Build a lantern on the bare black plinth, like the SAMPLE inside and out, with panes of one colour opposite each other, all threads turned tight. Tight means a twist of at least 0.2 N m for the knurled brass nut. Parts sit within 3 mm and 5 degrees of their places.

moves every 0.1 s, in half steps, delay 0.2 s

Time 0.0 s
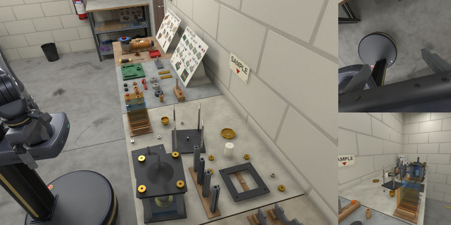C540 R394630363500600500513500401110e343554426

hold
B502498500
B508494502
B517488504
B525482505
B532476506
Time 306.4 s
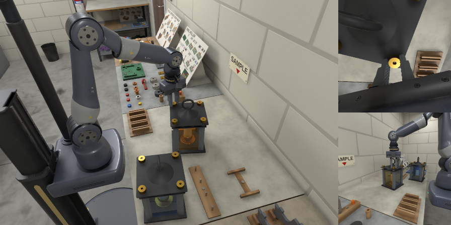C540 R501654450500600500411500454023e437555414

R500500498500620500500
R500500498500620500500
R500500498500608500500
R500500498500570500500
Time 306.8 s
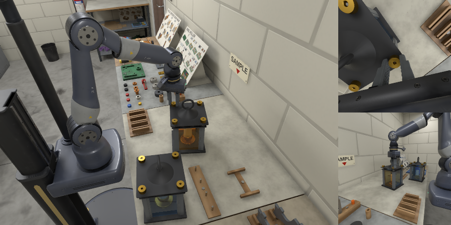C540 R501654450500600500409500541023e437555414

R498500498500524500500
hold
hold
R498500498500500500510
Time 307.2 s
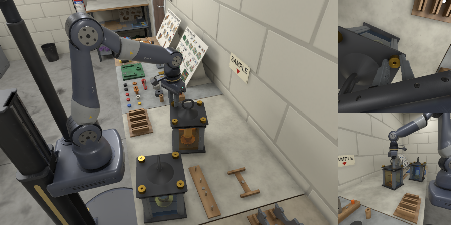C540 R501654450500600500434500575023e437555414

R498500498500500500507
R500500498
hold
R500498498500492500500
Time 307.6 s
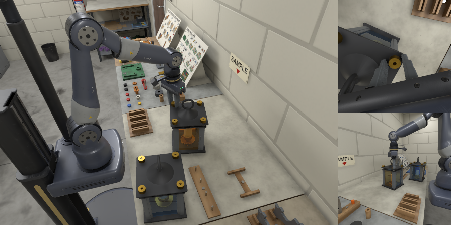C540 R501655450500600500434500575030e437555414

R500498498500450500500
R500498498500406500500
R498500498500386500500
R498500500500382500500
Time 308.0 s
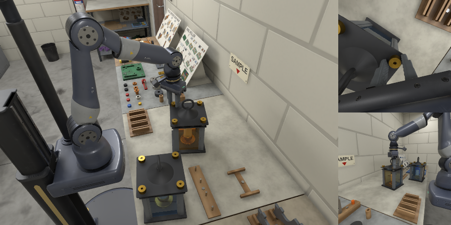C540 R501654450500600500417500556030e437555414

R498500500500380500500
R500498498500382500500
R500498498500382500500
R500498498500384500500
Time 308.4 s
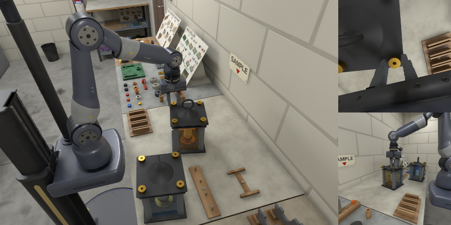C540 R501655450500600499405500470030e437555415

R498500498500382500500
R498500498500382500500
R500500498500380500500
R500500500500380500500
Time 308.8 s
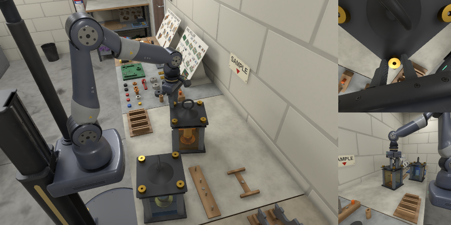C540 R501654450500600499462499407030e437555414

R500498500500380502500
R500498498500382502500
R500500498500382500500
R498500498500380500500
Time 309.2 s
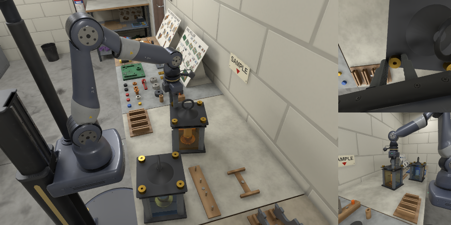C540 R501654450500600499549499413030e437555415

R498498498500380500500
R500498498500382500500
R500500498500382500500
R498500498500384500500
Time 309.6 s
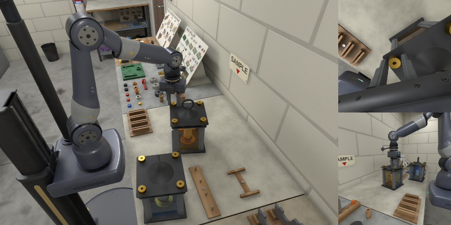C540 R501654450500600499599500485030e437555414

R498500498500380500500
R500498500500380500500
R500498500500382500500
R498500498500384500500
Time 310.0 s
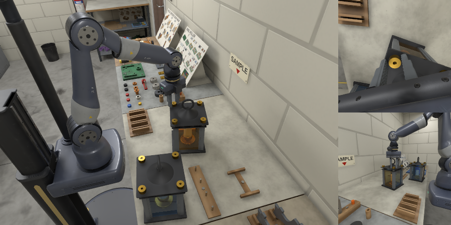C540 R501655450500600499573500568030e437555414

R498500498500382500500
R500498498500390500500
R500498498502432500500
hold
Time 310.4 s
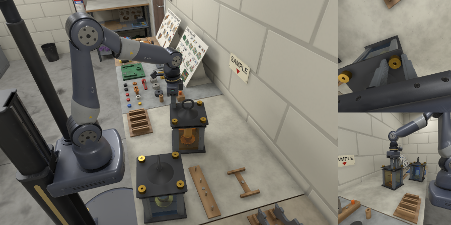C540 R501655450500600499494501600030e437555415

R500500498500496500500
hold
R498500500500500500469
hold
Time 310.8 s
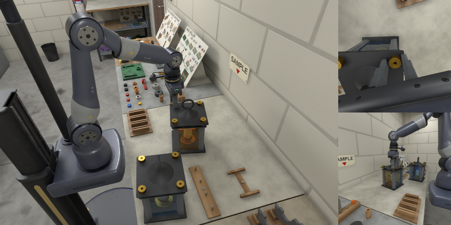C540 R501655450500600499474501596030e437555414

R500498498
R500498498
hold
hold
hold
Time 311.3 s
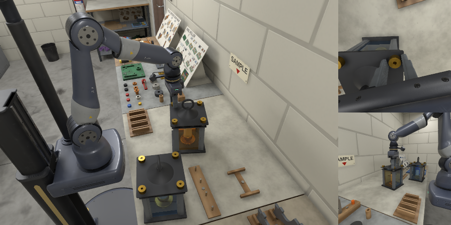C540 R501654450500600500474501597030e437555414

hold
R500500498500508500500
R500500498500546500500
R500500498500588500500
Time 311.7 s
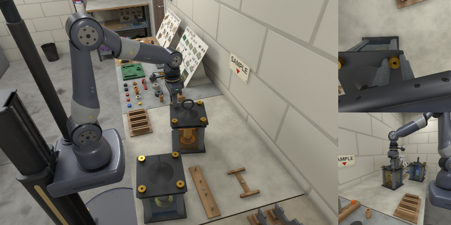C540 R501654450500600500474500597024e437555414

R500500498500606500500
R500500498500610500500
R500500498500610500500
R500500498500612500500
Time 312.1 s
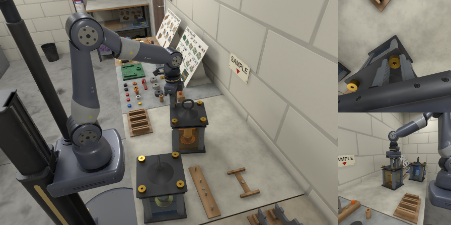C540 R501654450500600500538500593024e437555414

R500500498500610500500
R500500498500612500500
R500500498500610500500
R500500498500610500500
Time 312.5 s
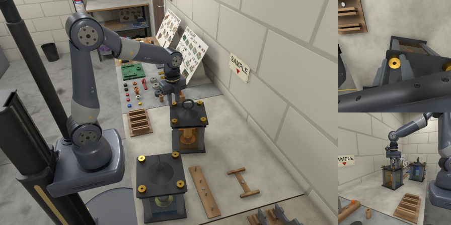C540 R501655450500600500594500534024e437555414

R500500498500612500500
R500500498500610500500
R500500498500610500500
R500500498500610500500
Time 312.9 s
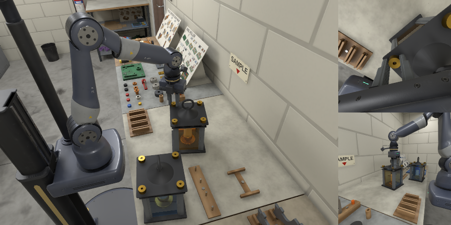C540 R501655450500600500588500453024e437555414

R500500498500610500500
R500500498500612500500
R500500498500612500500
R500500498500610500500
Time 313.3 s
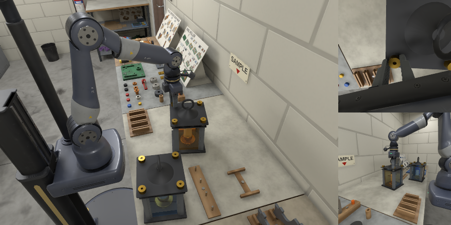C540 R501655450500600500525500403024e437555414

R500500498500608500500
R500500498500610500500
R500500498500610500500
R500500498500612500500
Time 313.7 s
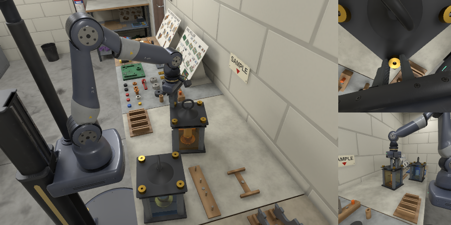C540 R501655450500600500446500416024e437555414

R500500498500610500500
R500500498500608500500
R500500498500610500500
R500500498500612500500
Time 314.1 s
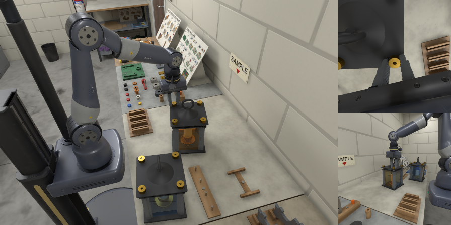C540 R501655450500600500401500484024e437555415

R500500498500612500500
R500500498500602500500
R500500498500564500500
hold
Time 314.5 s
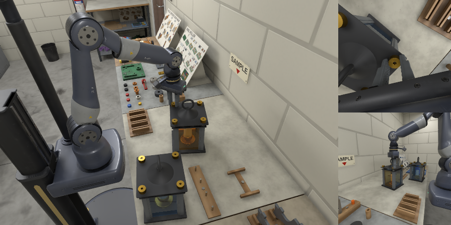C540 R501655450500600500422500562024e437555414

hold
hold
R500500498500500500510
R500500498500500500507
hold
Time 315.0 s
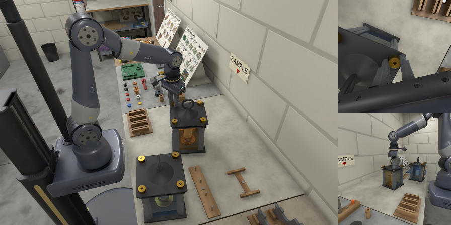C540 R501655450500600500435500576024e437555415

R498498498
R498498498500474500500
R498498498500430500500
R500500500500400500500
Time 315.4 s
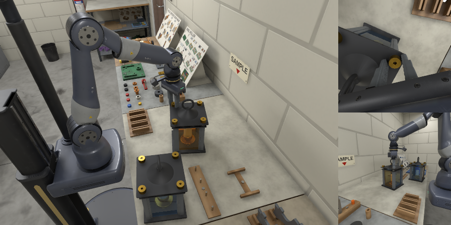C540 R501655450500600499435500576031e437555414

R500500500500390500500
R500498498500390500500
R498498498500392500500
R498500498500390500500
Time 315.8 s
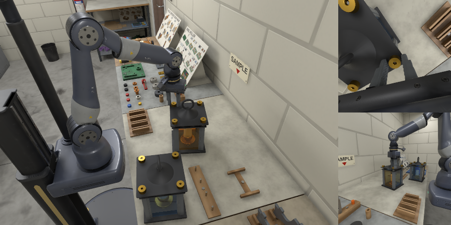C540 R501655450500600499402500520031e437555415

R500500498500388500500
R500498498500390500500
R500498498500390500500
R498500500500388502500
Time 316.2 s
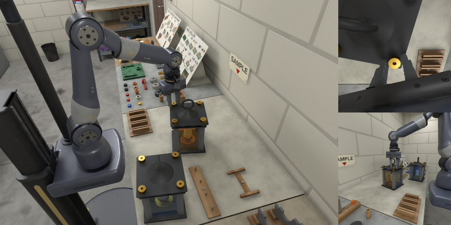C540 R501655450501600499419500441031e437555414

R498500500500388502500
R500500498500390500500
R500498498500390500500
R500498498500388500500
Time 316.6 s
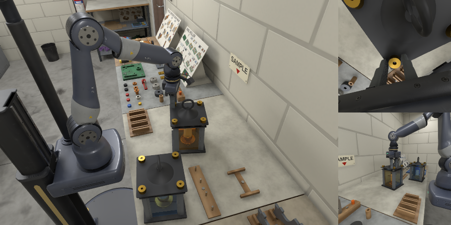C540 R501655450500600499489499401031e437555415

R498500498500388500500
R498500498500392500500
R500498498500390500500
R500498498500390500500
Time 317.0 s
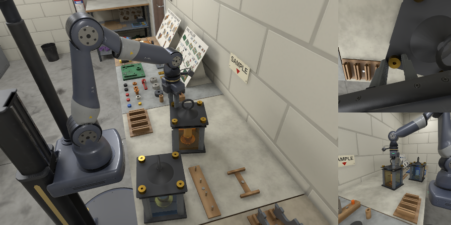C540 R501655450500600499566499425031e437555414

R500500498500388500500
R498500500500390500500
R498500500500390500500
R500498498500390500500
